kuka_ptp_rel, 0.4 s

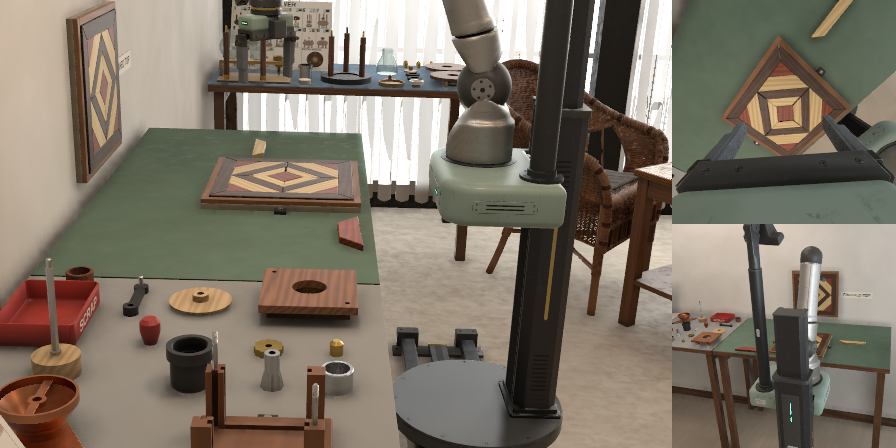R joints 12 15 27 100 -7 67 -119, 503 82 229, 0 0 -100, -71 -71 0, 110. Torso joints 453. Base. Camera 373 1979 569, -1 -94 -33, -100 0 3

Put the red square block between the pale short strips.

END
